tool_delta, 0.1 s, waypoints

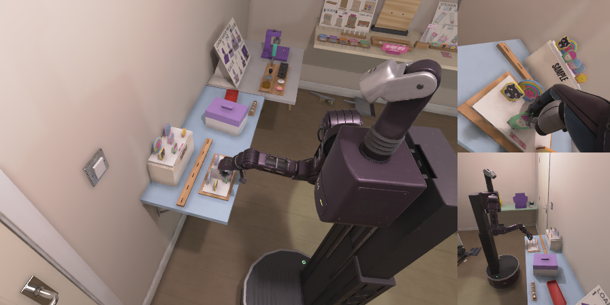R 25 955 739, 3 98 22, -95 -3 30, 0, tips 12 34 103, 20 44 105, 5 45 105, -9 36 47, -18 35 42. Base. Camera 1019, 3 74 67, 100 -4 0

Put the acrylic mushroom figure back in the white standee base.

R503495503492495501500t505531482i496482490m499484490r500500500l501499501 B500500500
